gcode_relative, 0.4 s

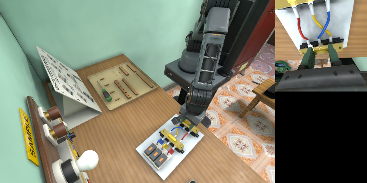R 366 263 859, -1 -1 -100, 11 -99 1, 39. Base. Camera 796 447 1484, -41 -56 -72, -81 58 0

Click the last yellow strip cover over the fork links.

G91 G1 X0.1 Y-0.6 Z-11.5 A0.0 B0.0 C0.0 S0.3
